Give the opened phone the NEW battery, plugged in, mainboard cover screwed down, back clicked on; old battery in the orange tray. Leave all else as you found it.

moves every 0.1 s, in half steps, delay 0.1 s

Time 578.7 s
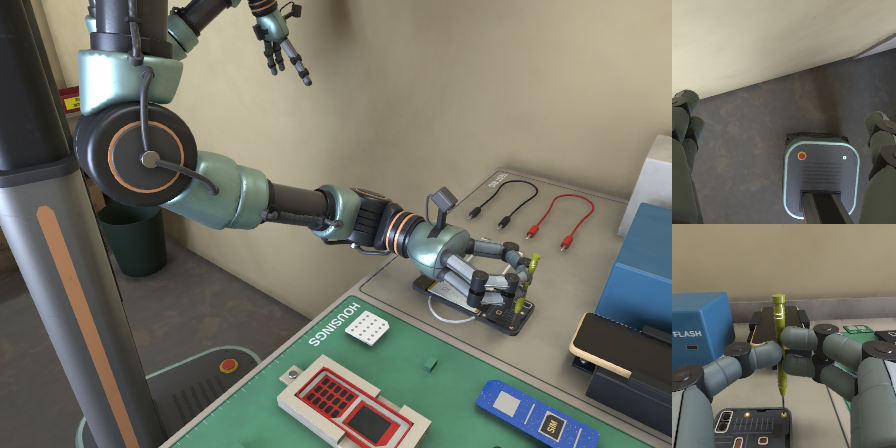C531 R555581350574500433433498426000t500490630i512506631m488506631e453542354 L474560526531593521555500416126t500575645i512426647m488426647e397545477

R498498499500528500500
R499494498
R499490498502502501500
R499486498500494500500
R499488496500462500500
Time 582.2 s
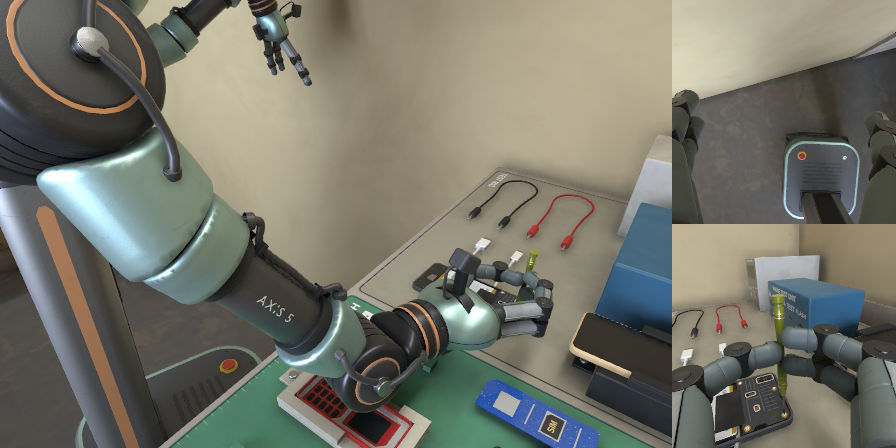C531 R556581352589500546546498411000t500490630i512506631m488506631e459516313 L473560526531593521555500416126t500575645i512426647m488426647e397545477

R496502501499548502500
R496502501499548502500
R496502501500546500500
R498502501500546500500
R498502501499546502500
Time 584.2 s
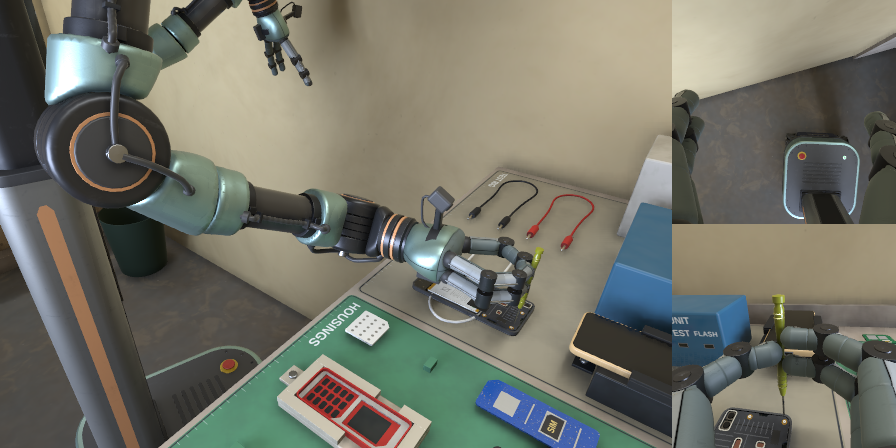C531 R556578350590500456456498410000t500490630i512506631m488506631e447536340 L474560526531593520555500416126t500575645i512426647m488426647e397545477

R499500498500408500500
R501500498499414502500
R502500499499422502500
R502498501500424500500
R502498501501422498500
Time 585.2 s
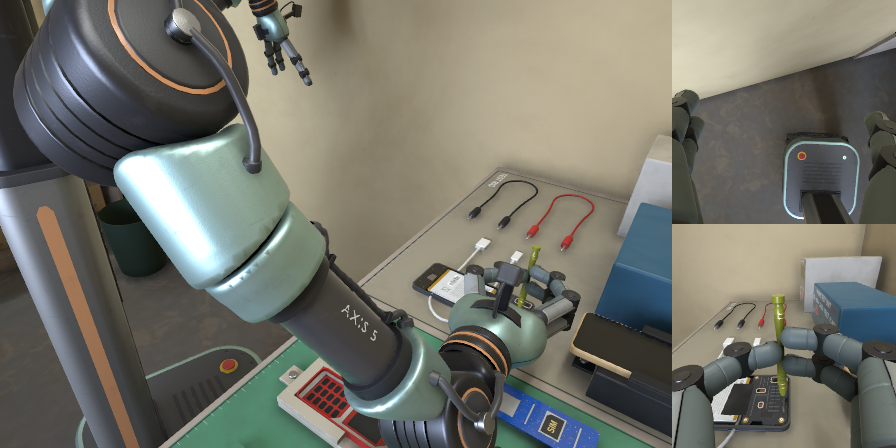C531 R557579352559500581581498441000t500490630i512506631m488506631e473516314 L474560525531593521555500416126t500575645i512426647m488426647e397545477

R496498501500496500500
hold
R498498501
hold
hold
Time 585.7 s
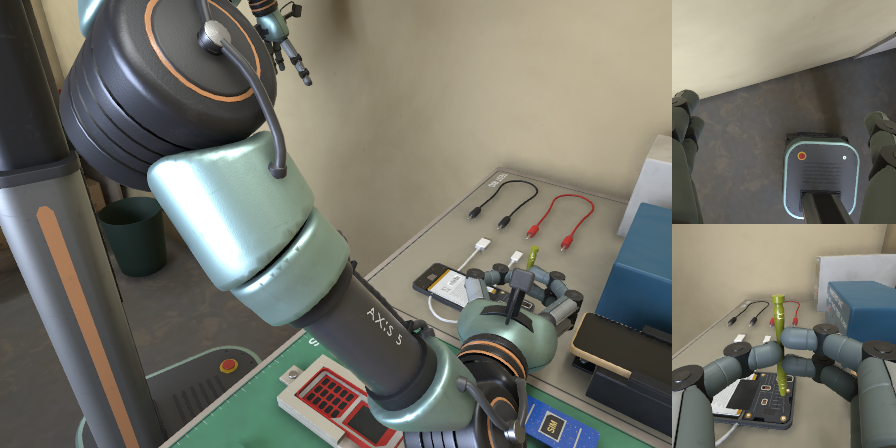C531 R556579352553501585585498447000t500490630i512506631m488506631e476517316 L474560526531593521555500416126t500575645i512426647m488426647e397545477

R498500501
R498502501
R498502501
R498502499
R498504499
R498504501
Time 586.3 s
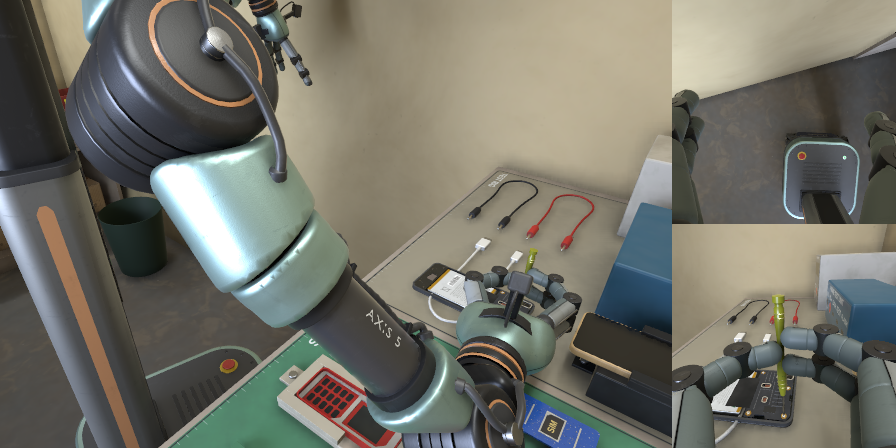C531 R556580352553501585585498447000t500490630i512506631m488506631e476518317 L474560526531593521555500416126t500575645i512426647m488426647e397545477

hold
hold
hold
R498498499
R498494499
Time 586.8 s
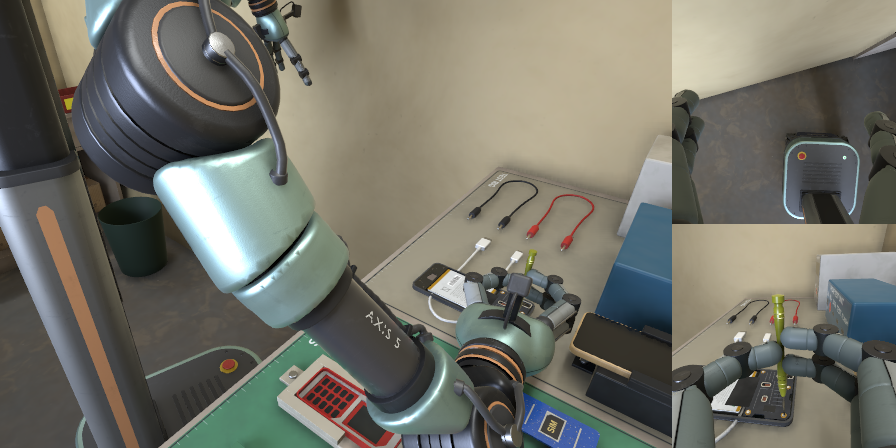C531 R556580353553500585585498447000t500490630i512506631m488506631e476519317 L474560526531593521555500416126t500575645i512426647m488426647e397545477

hold
R498496501
R498500501
R498504501
R498502501
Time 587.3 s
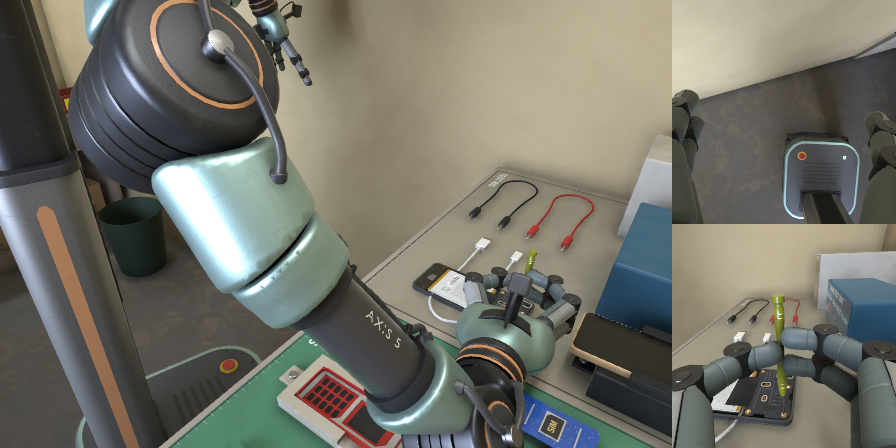C531 R556580352553501585585498447000t500490630i512506631m488506631e476519317 L474560526531593521555500416126t500575645i512426647m488426647e397545477

hold
hold
hold
R496500499500518500500
R494502498500536500500
R492502500500546500500
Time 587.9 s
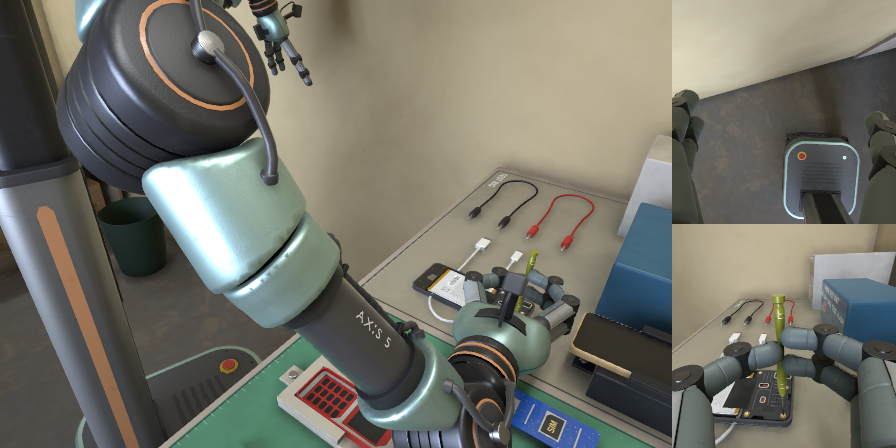C531 R556581352560500580580499440000t500490630i512506631m488506631e474518316 L474560526531593521555500416126t500575645i512426647m488426647e397545477

R492502500500546500500
R494502500500546500500
R496502501500546500500
R496502501499548502500
R496502501499548502500
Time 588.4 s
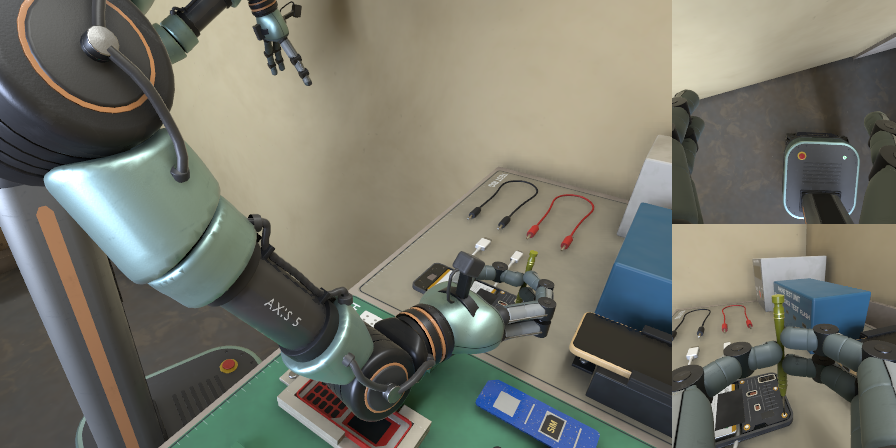C531 R556581352586500550550498414000t500490630i512506631m488506631e461516313 L474560526531593521555500416126t500575645i512426647m488426647e397545477

R496502501499546502500
R496502501499546502500
R496502501499546502500
R496502501500546500500
R496502501500546500500
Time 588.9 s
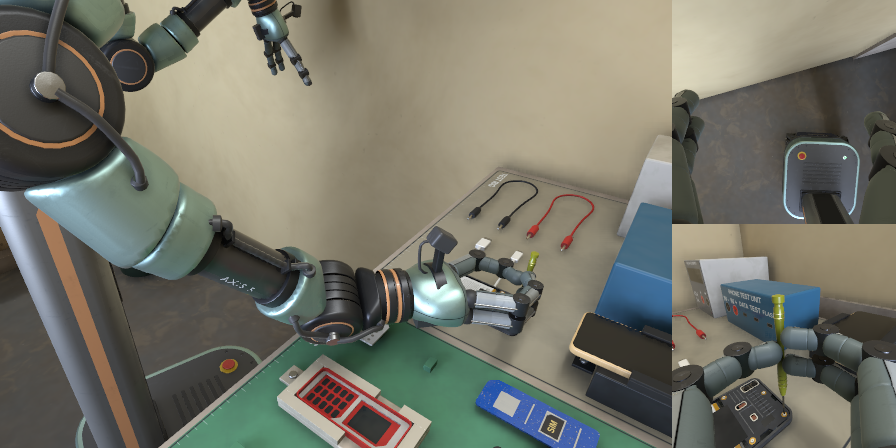C531 R556581351599500512512499401000t500490630i512506631m488506631e451521318 L474560526531593521555500416126t500575645i512426647m488426647e397545477

R498502501499546502500
R497502503499546502500
R497502503499548502500
R497502503500548500500
R498502501500546500500
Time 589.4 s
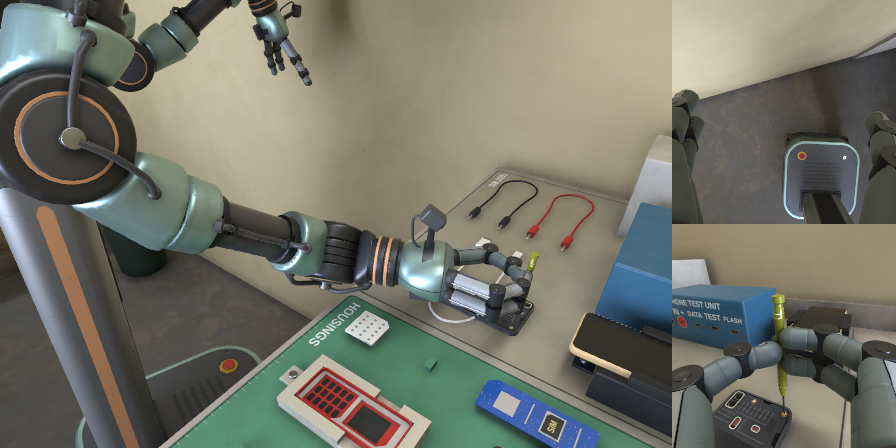C531 R556581351596500471471498404000t500490630i512506631m488506631e446531333 L474560526531593521555500416126t500575645i512426647m488426647e397545477

R498502501500546500500
R498502501499546502500
R499502502499548502500
R499500502502546501500
R499500502502546501500
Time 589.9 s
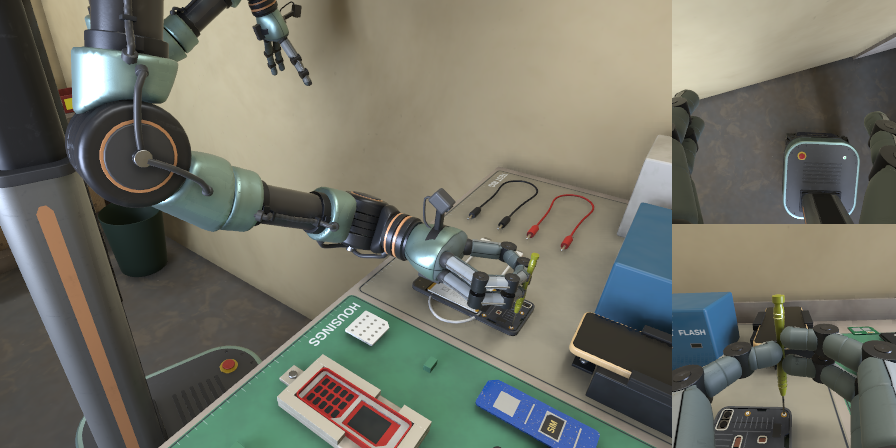C531 R555581351576500436436498424000t500490630i512506631m488506631e451540350 L474560526531593521555500416126t500575645i512426647m488426647e397545477

R499500502500542500500
R498498499500530500500
R499494498
R499490498
R499486498500494500500
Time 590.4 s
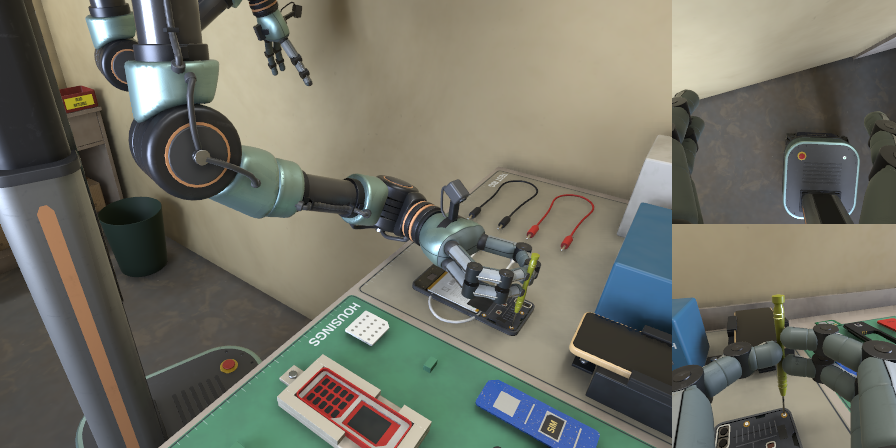C531 R555580350558500419419498442000t500490630i512506631m488506631e460544361 L474560526531593521555500416126t500575645i512426647m488426647e397545477

R497488495500462500500
R498492493500426500500
R496494493499398498500
R497496495499388498500
R499500498500392500500
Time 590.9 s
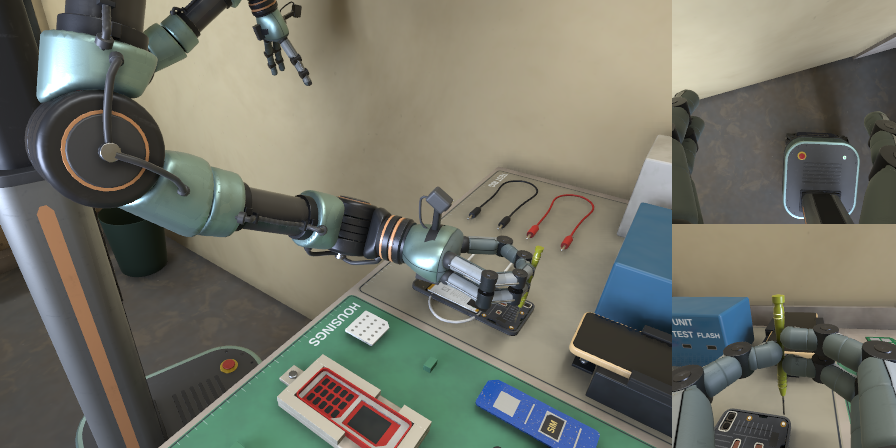C531 R556578350592499460460498408000t500490630i512506631m488506631e447537342 L473560526531593521555500416126t500575645i512426647m488426647e397545477

R502502499499404502500
R502502499499414502500
R502500499500420500500
R500498500500424500500
R500500500500430500500
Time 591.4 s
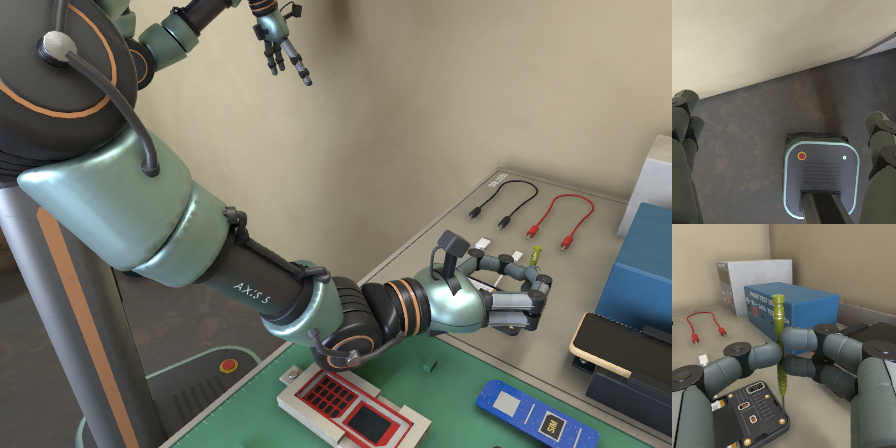C531 R556578351592500539539498408000t500490630i512506631m488506631e456516313 L474560526531593521555500416126t500575645i512426647m488426647e397545477

R500502500501442502500
R499502502501462502500
R497500503500482500500
Rt500517490m500482484
hold
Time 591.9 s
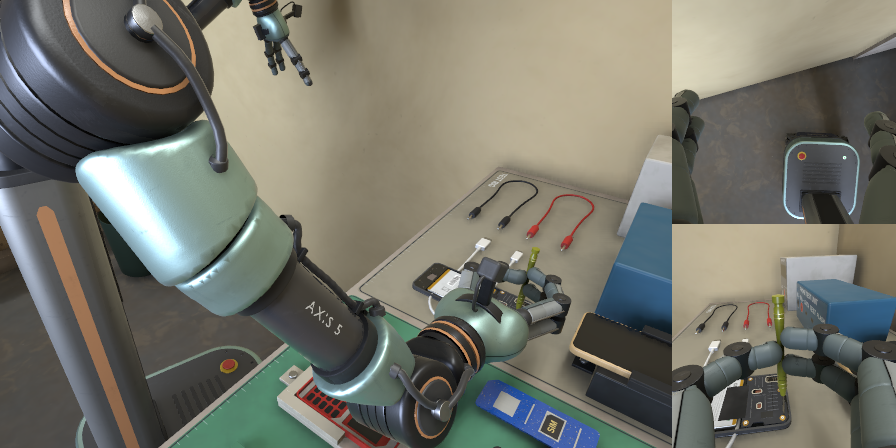C531 R556579352572501569569498428000t500490630i512506631m488506631e467514312 L474560526531593521555500416126t500575645i512426647m488426647e397545477

R498496501
hold
R500500500
R498504501
R498504501
R498504501
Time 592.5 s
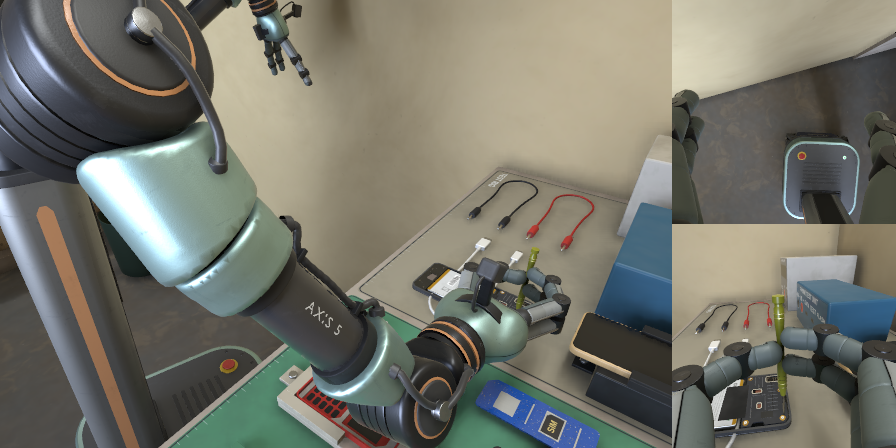C531 R556580352572500569569498428000t500490630i512506631m488506631e467515312 L474560526531593521555500416126t500575645i512426647m488426647e397545477

R498504501
hold
R498502499
R498500499499500502500
hold
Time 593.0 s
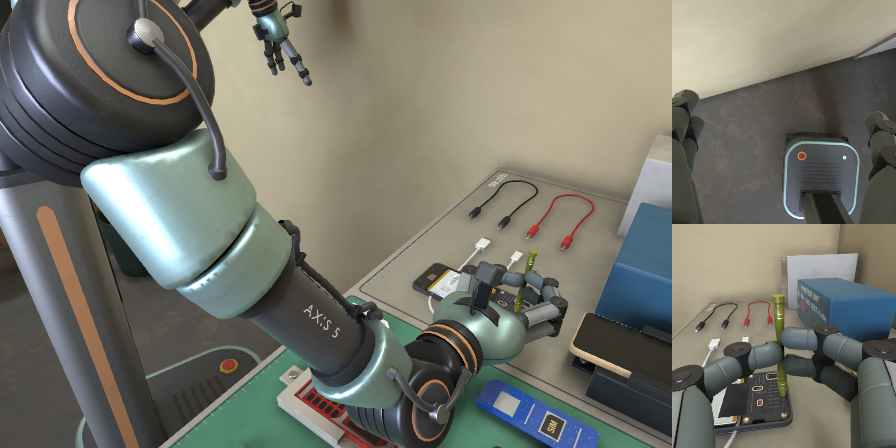C531 R556581352572500569569498428000t500490630i512506631m488506631e467516313 L474560526531593521555500416126t500575645i512426647m488426647e397545477

hold
R496502499500518500500
R494502500501536498500
R491502502500546500500
R494502500500546500500
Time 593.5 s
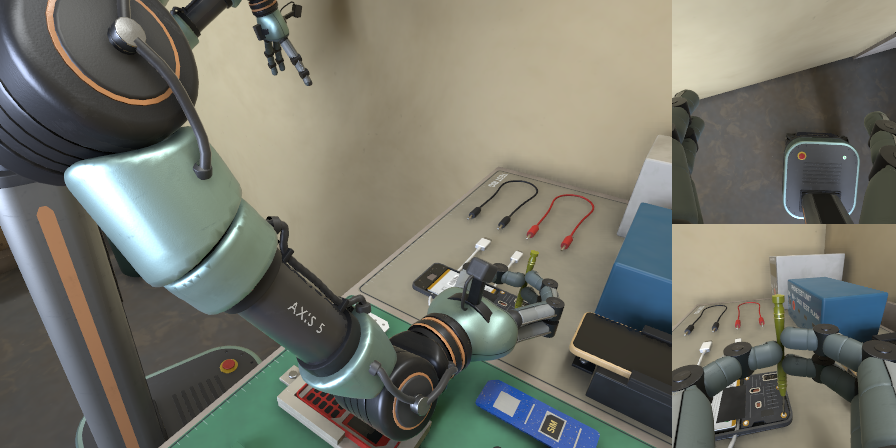C531 R556581352580500560560498420000t500490630i512506631m488506631e464516313 L474560526531593521555500416126t500575645i512426647m488426647e397545477

R496502501500548500500
R496502501499548502500
R496502501499546502500
R496502501499546502500
R496502501500546500500
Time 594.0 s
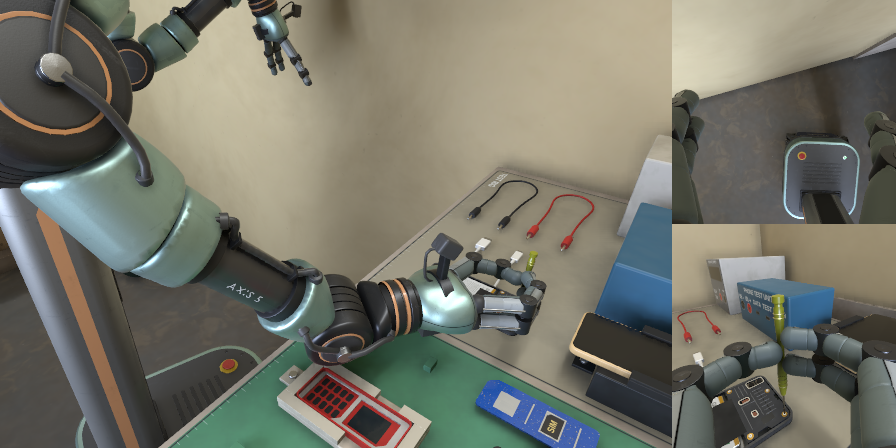C531 R556581351597500524524498403000t500490630i512506631m488506631e453519317 L474560526531593521555500416126t500575645i512426647m488426647e397545477

R498502501500546500500
R498502501500546500500
R497502503501546502500
R497502503501548502500
R498502501500546500500
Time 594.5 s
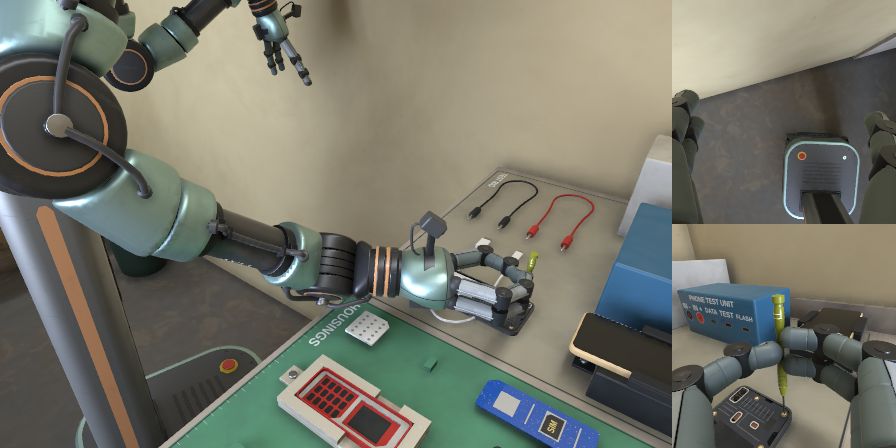C531 R556581351599500483483499401000t500490630i512506631m488506631e446529330 L474560526531593521555500416126t500575645i512426647m488426647e397545477

R498502501500546500500
R498502501500546500500
R498502501499546502500
R499500502499544502500
R500498500502530501500
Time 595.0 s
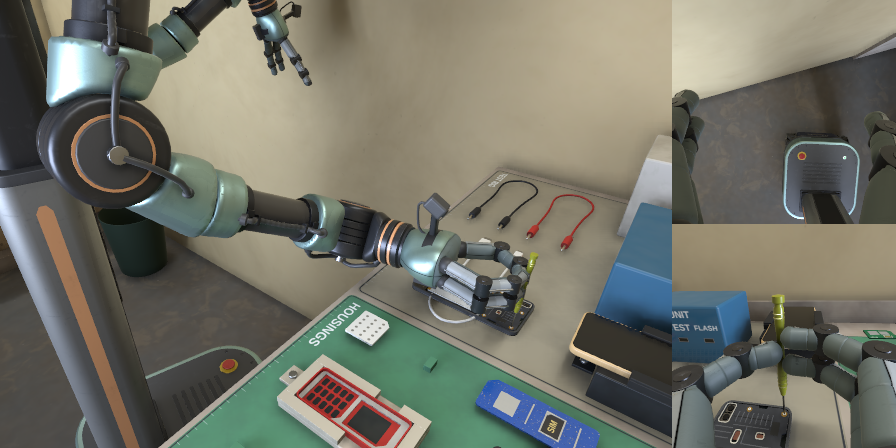C531 R555581351584500446446498416000t500490630i512506631m488506631e448539347 L474560526531593521555500416126t500575645i512426647m488426647e397545477

R498494499
R497490497
R499486498500494500500
R499488496498462499500
R500492494499428498500
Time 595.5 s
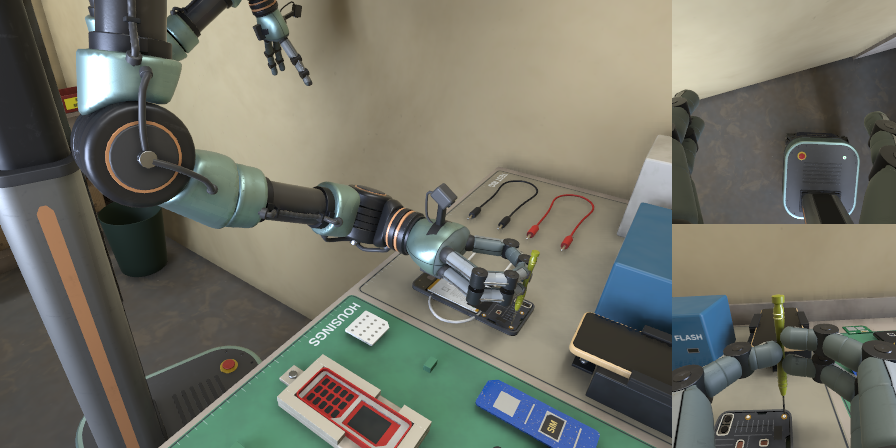C531 R555579350577501436436499423000t500490630i512506631m488506631e451541351 L474560526531593521555500416126t500575645i512426647m488426647e397545477

R498496493501410498500
R499498496500406500500
R499500498499408502500
R501502498499416502500
R502500499500420500500
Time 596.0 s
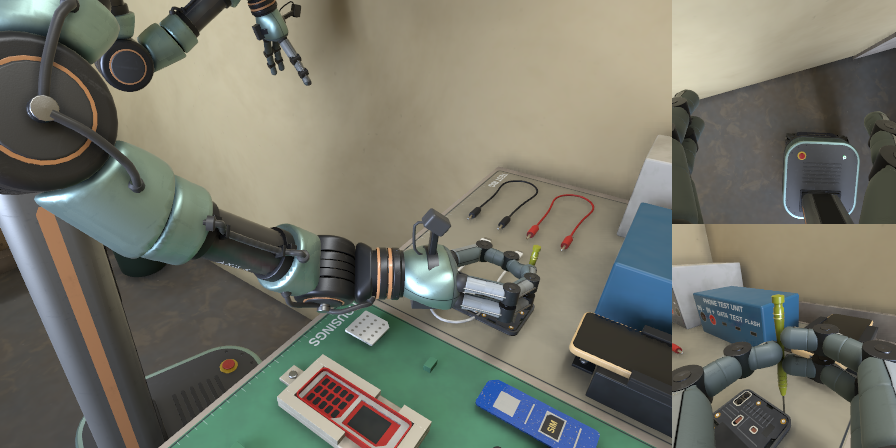C531 R556578351600500505505498400000t500490630i512506631m488506631e449522320 L473560525531593521555500416126t500575645i512426647m488426647e397545477

R502498499502424501500
R502496501502422501500
R501498502500422500500
R499502502500434500500
R499502502499448502500
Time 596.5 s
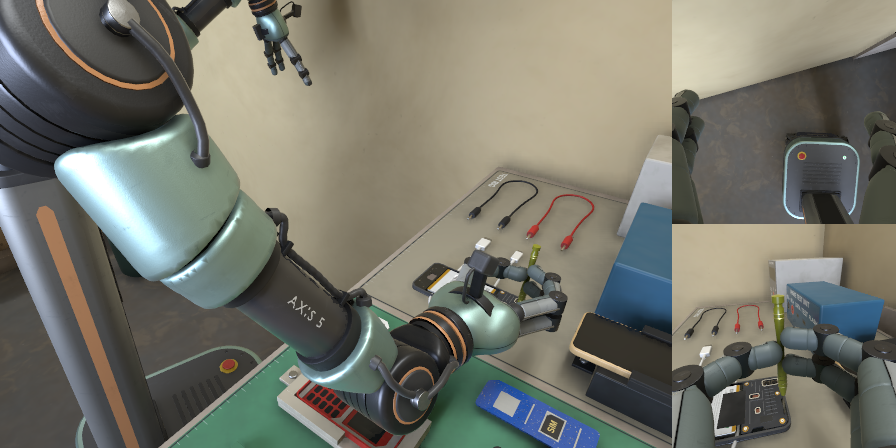C531 R556578352573500568568498427000t500490630i512506631m488506631e467514311 L474560526531593521555500416126t500575645i512426647m488426647e397545477

R497502503499466502500
R495500503500484500500
hold
hold
hold
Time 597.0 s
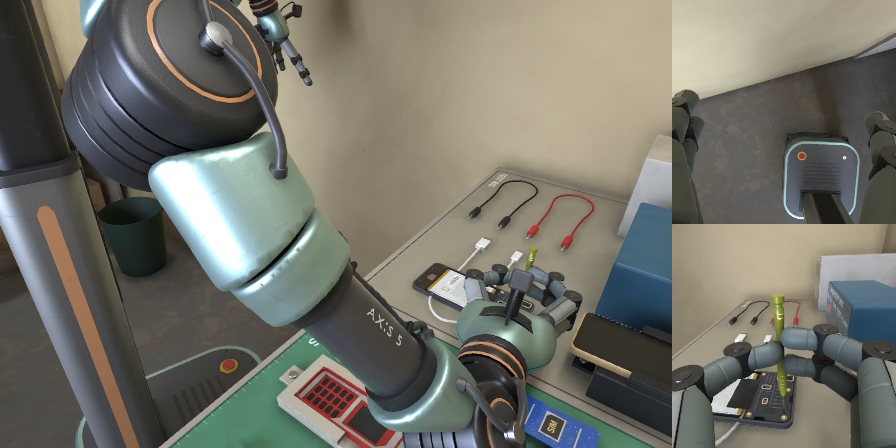C531 R556579352553501585585499447000t500490630i512506631m488506631e476518316 L474560526531593521555500416126t500575645i512426647m488426647e397545477

hold
R498500501
R498502501
R498502501
R498502499
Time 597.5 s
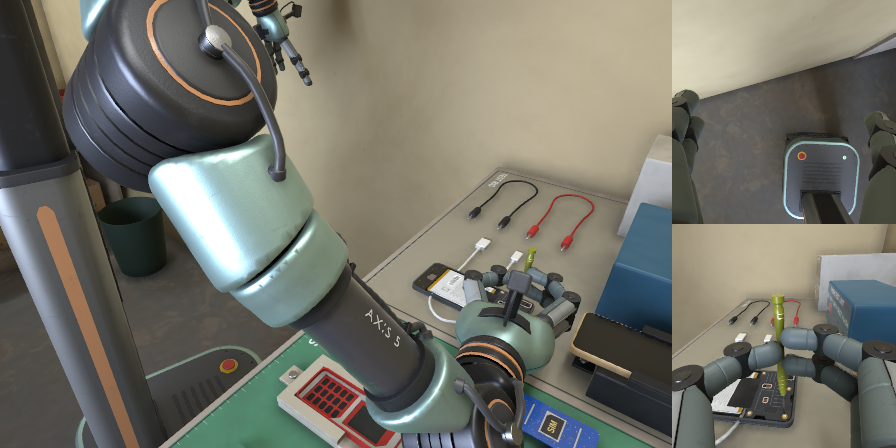C531 R556580353553501585585498447000t500490630i512506631m488506631e476518316 L474560526531593521555500416126t500575645i512426647m488426647e397545477

R498504499
R498504501
R498502501499500502500
hold
hold
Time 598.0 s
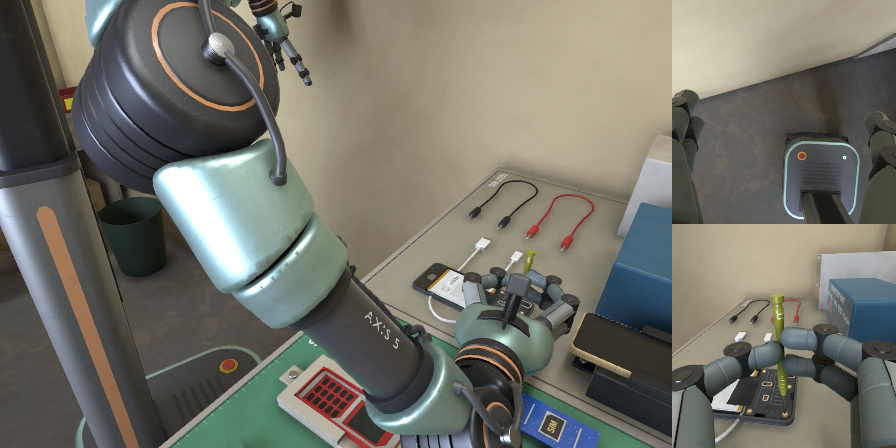C531 R556581353553501585585499447000t500490630i512506631m488506631e476519317 L474560526531593521555500416126t500575645i512426647m488426647e397545477

R496502499500518500500
R494502498500536500500
R492502500500546500500
R494502500498548499500
R496502501500548500500
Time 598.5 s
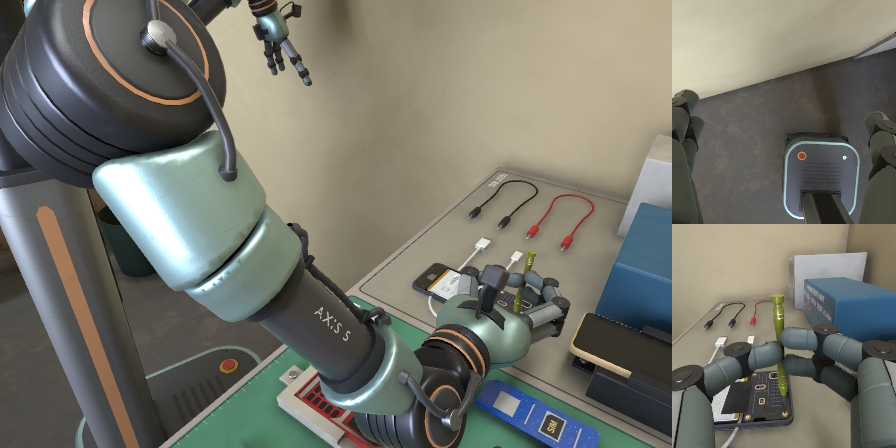C531 R556581352572500570570499428000t500490630i512506631m488506631e469516314 L474560526531593521555500416126t500575645i512426647m488426647e397545477

R496502499499546502500
R496502501499546502500
R496502501500546500500
R496502501500548500500
R496502501499548502500
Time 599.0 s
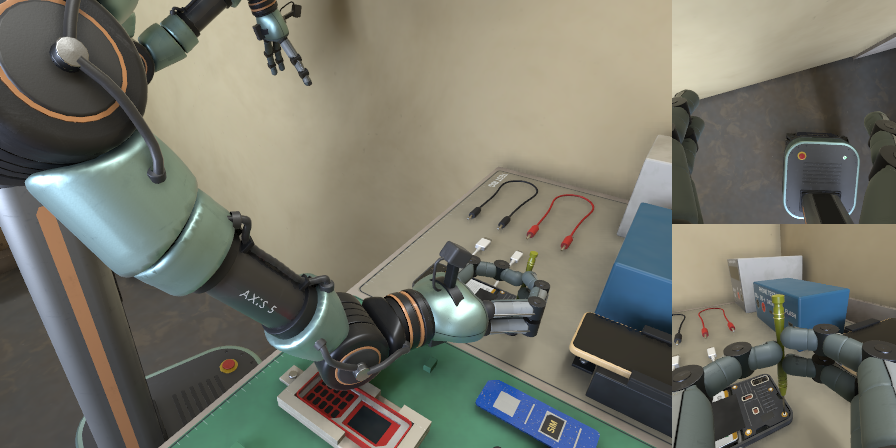C531 R556581352593500536536499407000t500490630i512506631m488506631e457517314 L474560526531593521555500416126t500575645i512426647m488426647e397545477

R496502501499546502500
R495502503499546502500
R495502503499546502500
R498502501500546500500
R498502501500546500500
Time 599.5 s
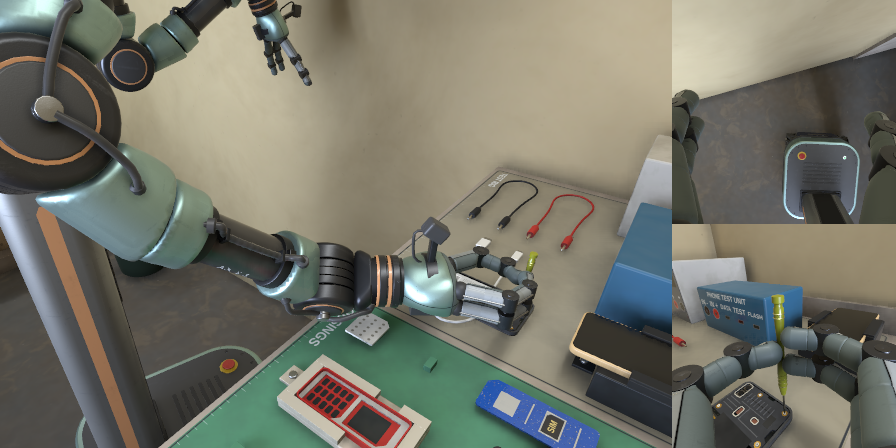C531 R556581351600501496496499400000t500490630i512506631m488506631e448525323 L474560526531593521555500416126t500575645i512426647m488426647e397545477

R497502503499546502500
R497502503499546502500
R497502503500548500500
R498502501500548500500
R499502502499548502500
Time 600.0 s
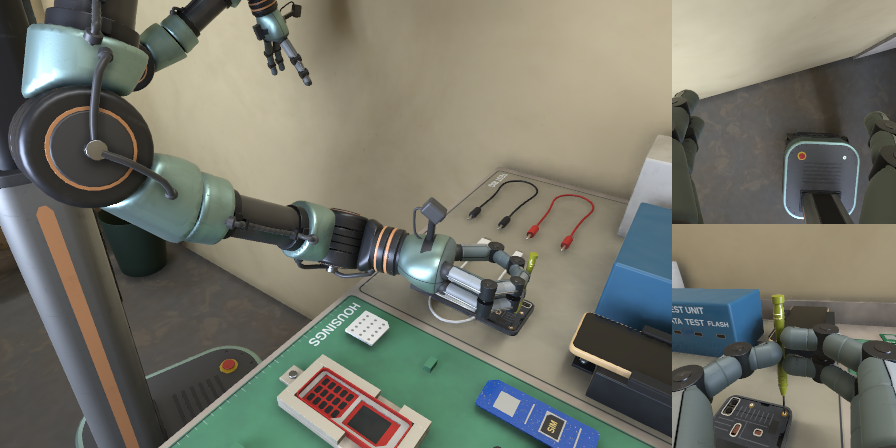C531 R555581351590500456456499410000t500490630i512506631m488506631e446535340 L474560526531593521555500416126t500575645i512426647m488426647e397545477

R499502502501546502500
R498502501502546501500
R498500501500546500500i500483486
R499500502500544500500
R500498500500530500500
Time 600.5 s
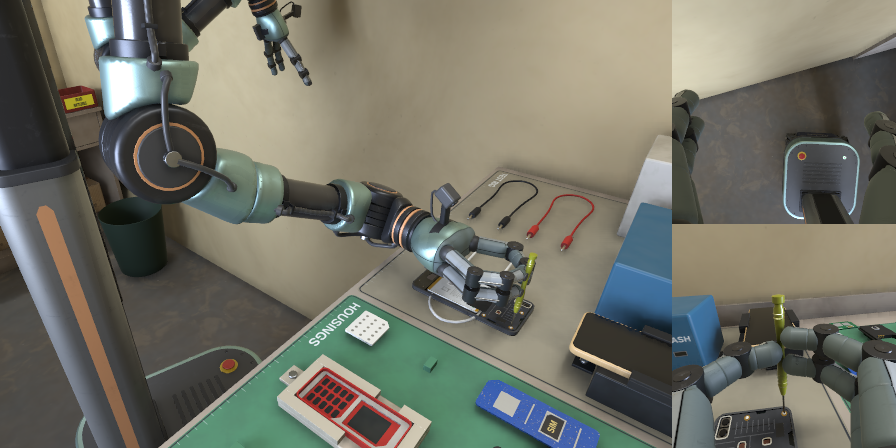C531 R555581351566500425425499434000t500490630i512506631m488506631e455543357 L474560526531593521555500416126t500575645i512426647m488426647e397545477

R501494498
R499490498
R497486497500494500500
R497490495500462500500
R500492494500426500500
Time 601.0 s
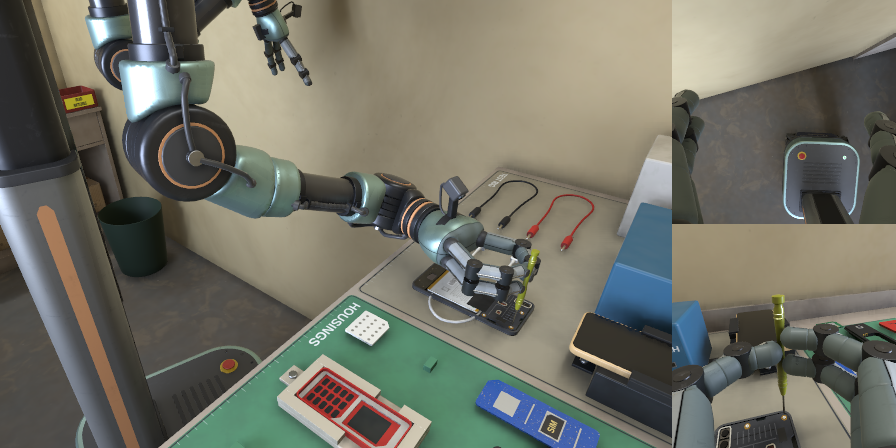C531 R555579350561501421421499439000t500490630i512506631m488506631e459544360 L474560526531593521555500416126t500575645i512426647m488426647e397545477

R496494491501398498500
R498494493501388498500
R497500497500392500500
R500502500499406502500
R502502499499414502500
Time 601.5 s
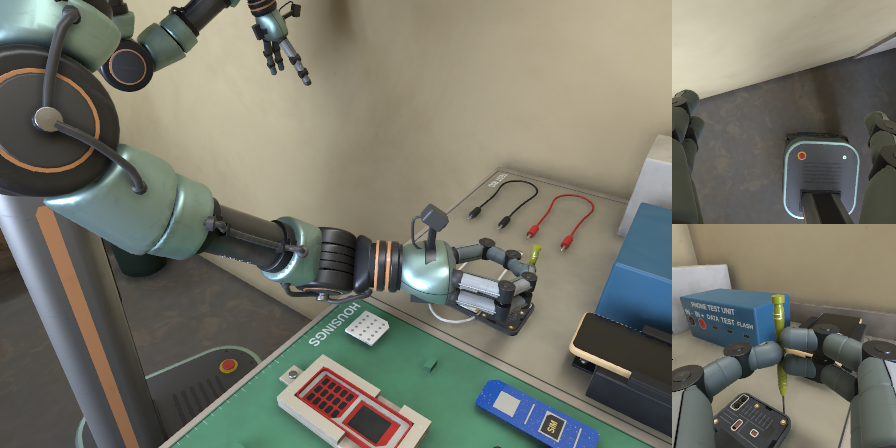C531 R556578351600500497497499400000t500490630i512506631m488506631e447527326 L473560525531593521555500416126t500575645i512426647m488426647e397545477

R502500499500418500500
R502500499500422500500
R500500500500428500500
R499500502502446501500
R498502501501464502500
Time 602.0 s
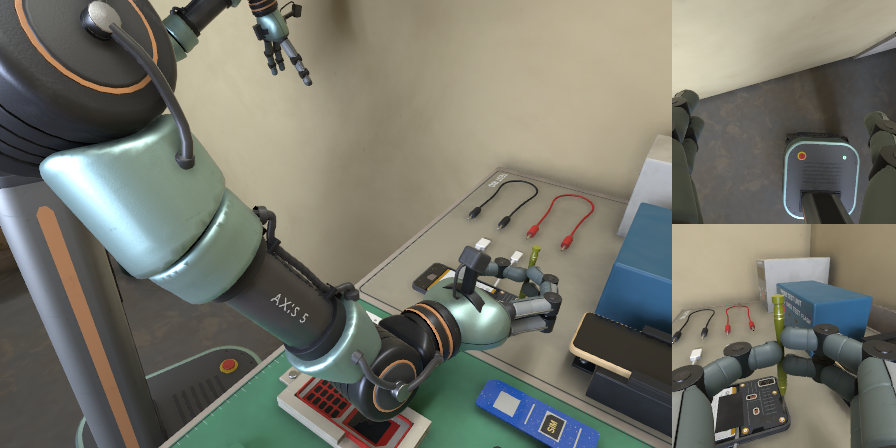C531 R556579352580501560560498420000t500490630i512506631m488506631e463513311 L474560526531593521555500416126t500575645i512426647m488426647e397545477

R497500503500482500500
hold
R498496501500500500500
hold
hold
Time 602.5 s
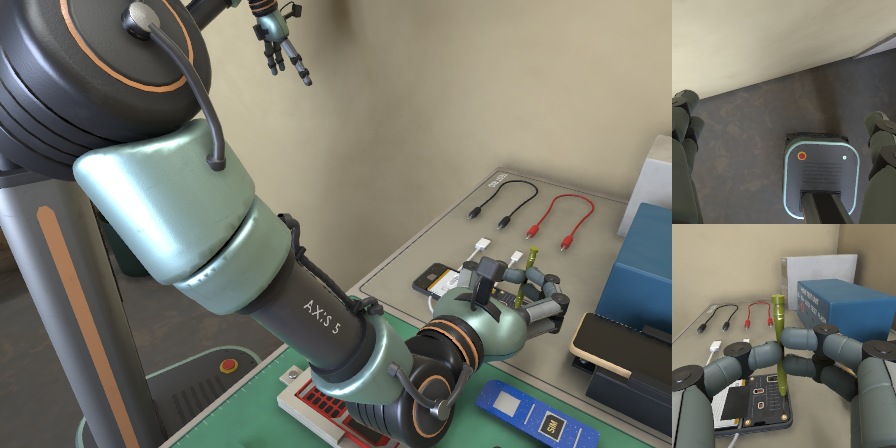C531 R556579352572501569569499428000t500490630i512506631m488506631e467514312 L474560526531593521555500416126t500575645i512426647m488426647e397545477

R498500501
R498502501498500499500
R498504501
R498504501
R498504501
R498504501
